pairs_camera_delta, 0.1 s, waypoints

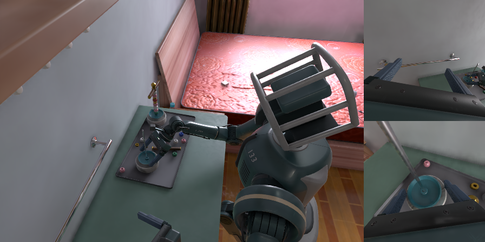R -164 166 1191, -67 73 15, -49 -58 65, 96. L -132 274 607, -86 -23 46, 51 -46 73, 110. Base. Camera 1769, 0 -74 -68

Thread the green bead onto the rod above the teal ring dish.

R: position x=+0 y=+0 z=-1 rotation rx=+0.1 ry=+0.1 rz=+0.3 grip=+1 | L: position x=+0 y=+0 z=+0 | base forward=+0 left=+0 turn_left=+0.0
